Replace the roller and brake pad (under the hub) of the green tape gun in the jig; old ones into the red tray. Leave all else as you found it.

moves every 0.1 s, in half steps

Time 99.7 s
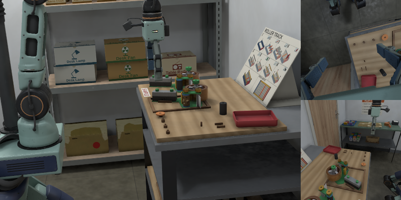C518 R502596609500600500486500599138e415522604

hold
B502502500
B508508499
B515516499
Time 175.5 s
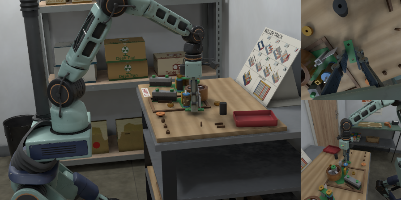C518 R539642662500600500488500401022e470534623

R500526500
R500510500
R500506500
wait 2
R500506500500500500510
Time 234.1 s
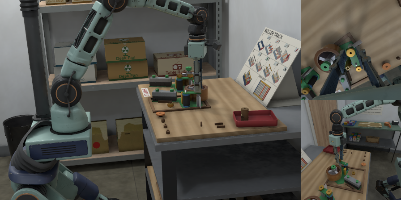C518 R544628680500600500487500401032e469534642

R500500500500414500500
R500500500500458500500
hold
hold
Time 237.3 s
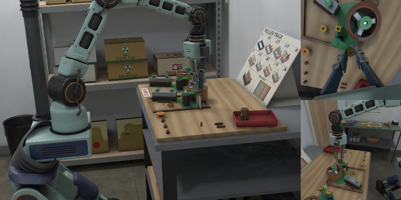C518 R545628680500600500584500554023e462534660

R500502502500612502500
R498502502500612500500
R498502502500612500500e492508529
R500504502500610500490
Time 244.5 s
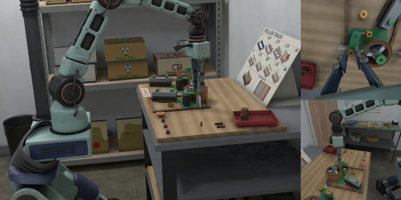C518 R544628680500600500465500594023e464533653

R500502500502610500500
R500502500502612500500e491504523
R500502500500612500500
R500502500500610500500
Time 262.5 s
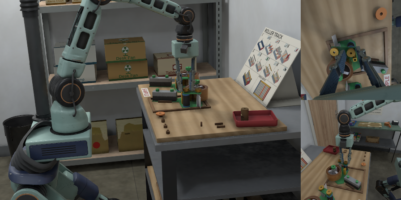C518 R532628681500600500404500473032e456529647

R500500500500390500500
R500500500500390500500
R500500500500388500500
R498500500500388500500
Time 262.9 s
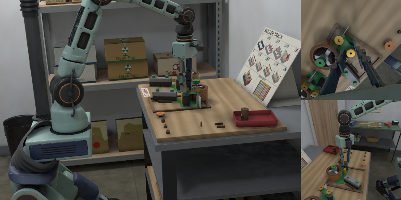C518 R532627681500600500455500411032e457528646

R500500500498390498500
R500500500500398498500
R500500500500438500500
hold
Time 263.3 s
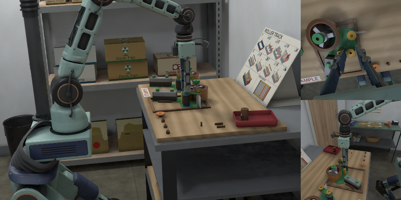C518 R532627681500600500520500402032e458529643

hold
R500500500500500500483
hold
hold
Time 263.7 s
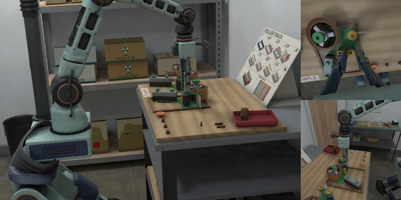C518 R532628682500600500522500402024e458529643

hold
hold
hold
R500500500500512500500
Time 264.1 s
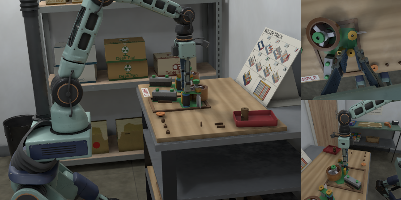C518 R532628681500600500522500402023e458529643

R500500500500552500500
R500500500500590500500
R500500500500610500500
R500500500500612500500
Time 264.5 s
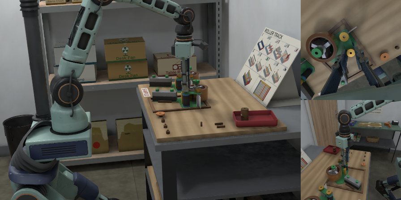C518 R532628681500600500466500406023e458528645

R500500500500612500500
R500500500502612500500e492500517
R500500500502612500500
R500500500500610500500
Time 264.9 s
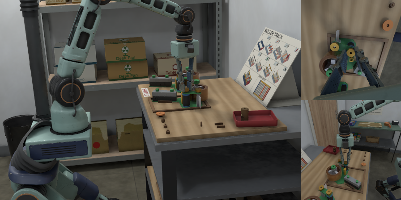C518 R532628681500600500407500463023e456528648

R500500500500610500500
R500500500500612500500
R500500500500612500500
R500500500500612500500
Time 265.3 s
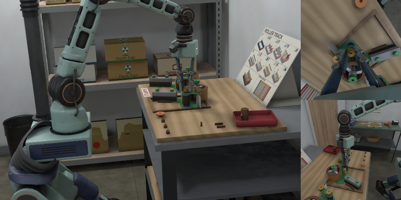C518 R532628681500600500410500544023e455529650

R500500500502610500500
R500500500502612500500
R500500500500612500500
R500500500500614502500e494504519
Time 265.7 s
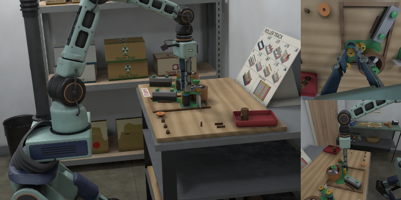C518 R532628681500600500461500592023e454529653

R500502500502612502500
R500502500502610500500
R500502500500612500500
R500502500500614500500
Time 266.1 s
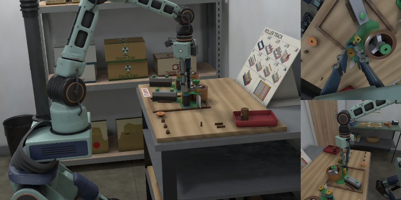C518 R532628681500600500552500585023e453530656

R500502500500612500500
R500502500502610500500
R500502500502612500500e491504523
R500502500500612500500
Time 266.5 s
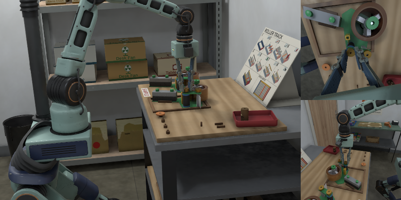C518 R532628681500600501598500517023e451530660

R500502500500610500500
R500502500500612500500
R500502500500612502500
R500502500500610502500
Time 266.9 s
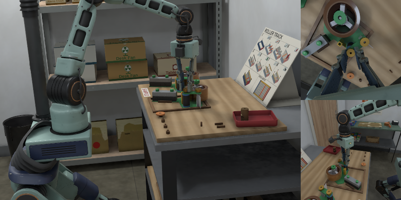C518 R532628681500600500580500439023e450531665

R500502502500612502500
R500502502500602500500e493514537
R500502502500562500500
hold
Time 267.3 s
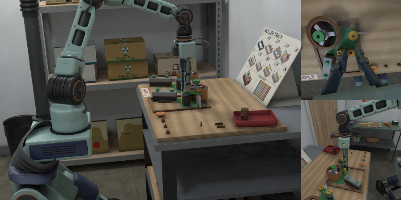C518 R532628681500600500523500403023e448533671

hold
R500502500500500500510
R500502500500500500509
hold
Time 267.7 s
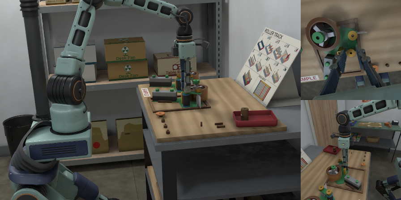C518 R532628682500600500522500402033e448534671

R500500500
hold
R500500500500470500500
R500500500500426500500
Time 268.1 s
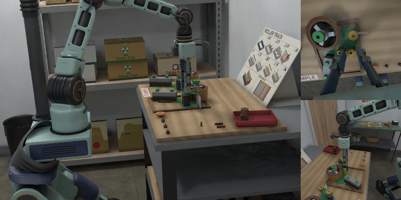C518 R532628682500600500530500405032e448533670

R500498500500398500500
R500498500500390500500
R500500500500386500500
R500500498500390500500
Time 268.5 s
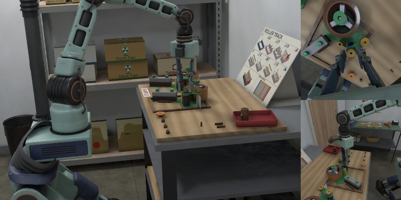C518 R532628682500600500585500447032e450531664

R500500500500390500500
R500500500500390500500
R500500500500388500500
R500500500500390500500
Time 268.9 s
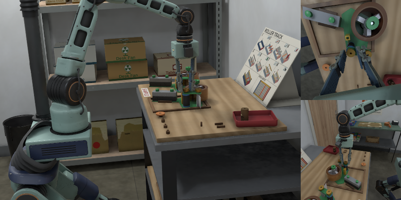C518 R532628682500600500593500537032e452530660

R500498500500390500500
R500498500500390500500e502498488
R500500500500390500500
R500502500500390500500
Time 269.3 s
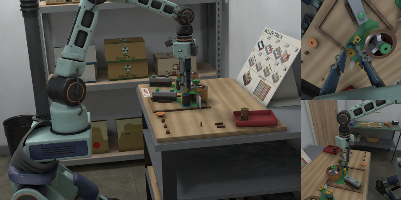C518 R532628682500600500545500589032e453529656

R500500498500388500500
R500500500500390500500
R500500500500390500500
R502500500500388500500
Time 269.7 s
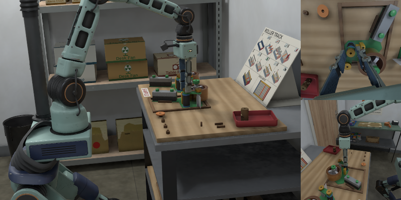C518 R532628682500600500455500589032e454529653

R500498500500386500500
R500500500500388500500
R500500500500390498500
R500500500500388500500
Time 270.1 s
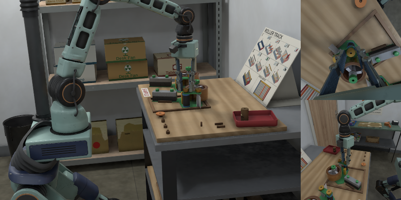C518 R532628682500600500403500525032e455529650

R500500498500390500500e503500494
R502500500500390500500
R500500502500390500500
R500500500500388500500
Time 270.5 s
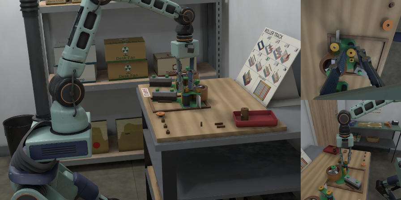C518 R532628682500600500416500445032e456529648

R500500498500390498500
R500500500500388498500
R500500500500390500500
R500500500498388500500
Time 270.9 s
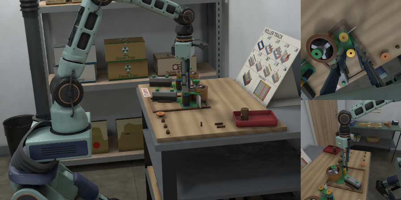C518 R532628681500600500484500401032e458529645

R500500500500418500500
R500500500500462500500
hold
R498500500500500500483
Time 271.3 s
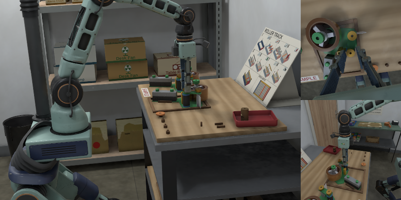C518 R532628681500600500522500402032e458529644

hold
R500500500
hold
hold
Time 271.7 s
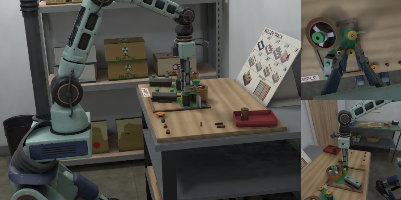C518 R532628681500600500522500402023e458529644

hold
hold
R502500500500530500500
R502500500500574500500
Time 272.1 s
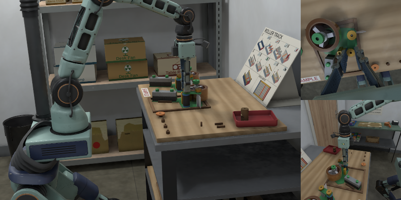C518 R532628681500600500519500402023e458529644

R502500500500602500500
R502500500500610500500
R502500500500614500500e490498517
R500500500500612500500
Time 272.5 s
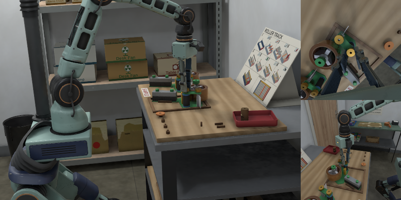C518 R532628681500600500446500416023e457529647

R500500500500610500500
R500500500500612500500
R500500500500612500500
R500500498500610500500
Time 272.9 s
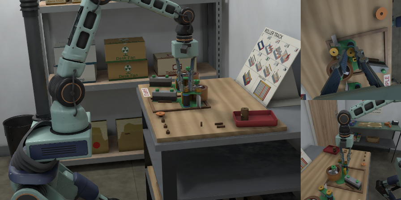C518 R532628682500600500400500493023e456529649

R500502498500610500500
R500502498500612500500
R500502500500612500500
R500502500500610500500
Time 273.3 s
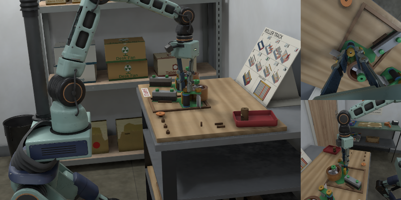C518 R532628682500600500428500569023e455529652

R500502500502612500500
R498502500502612500500e490502519
R498502500500614500500
R498502500500612502500
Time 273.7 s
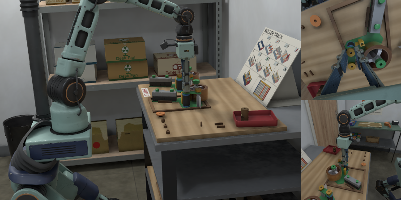C518 R533628681500600500503500600023e453529655

R498502500502610502500
R498502500500614500500
R498502502500612500500
R498502502502610500500
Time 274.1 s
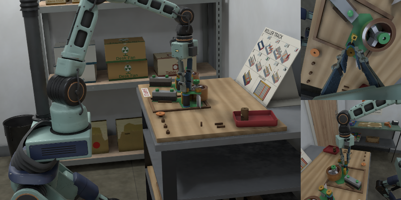C518 R532628681500600500576500565023e452530658

R498502502502612500500
R498502502500612500500
R498502502500612500500e493506525
R500502502502612500500
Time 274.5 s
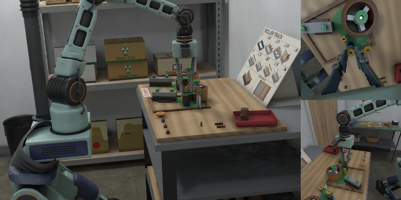C518 R532628681500600500599500487023e451531662

R500502502502612500500
R500504502500612502500
R500504502500612502500
R500504502500612500500e491514537
